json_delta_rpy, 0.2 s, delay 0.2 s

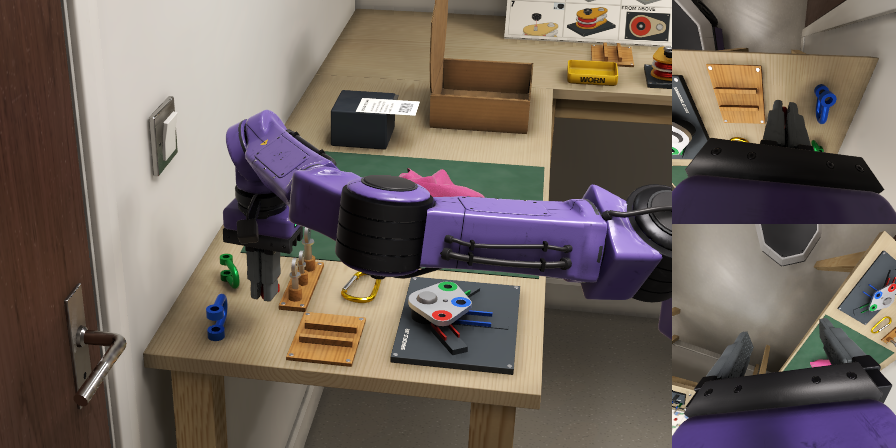R 345 -99 352, 0 0 -100, 0 100 0, 94. L 512 503 83, 1 0 -100, 73 68 1, 8. Camera -700 1032 839, 79 -42 -45, -47 -88 0

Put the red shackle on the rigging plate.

{"left": {"position": {"x": -32.1, "y": -36.1, "z": 0.5}, "rotation": {"roll": 0.0, "pitch": 0.0, "yaw": 7.0}, "grip": 0.00}}
